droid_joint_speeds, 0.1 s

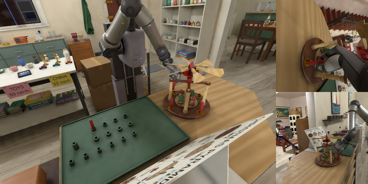R joints 141 -13 57 125 -110 -49 107, 341 129 87, 15 -23 -96, 83 56 -1, 4, tips 13 26 105, 13 49 106, 6 37 58, -8 35 51. Torso joints 745. Base. Camera 869 -360 485, -76 35 -54, 46 89 -7

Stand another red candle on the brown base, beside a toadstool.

[0.00, 0.02, -0.03, -0.01, -0.01, 0.02, -0.03, 0.99, 0.000, 0.000, 0.000, 0.000, 0.000, 0.000, 0.000, 0.000, 0.000, 0.000, 0.000, 0.000, 0.000, 0.000, 0.000, 0.00]
